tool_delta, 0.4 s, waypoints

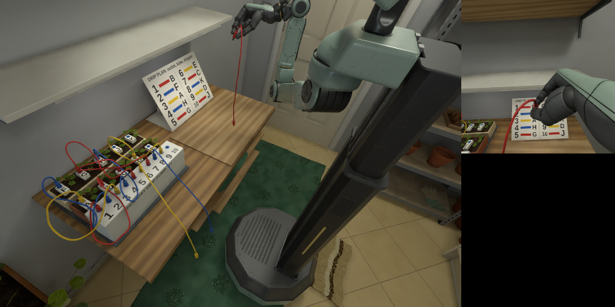R 53 314 1007, -63 71 -31, -65 -28 70, 1, tips 19 41 149, 22 69 150, 8 54 76, -13 51 67. Base. Camera 1613, 6 72 69, 100 -9 0

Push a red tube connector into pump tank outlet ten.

R503499499501503500499t501507498i501494498m500500500r500500500 B500500500
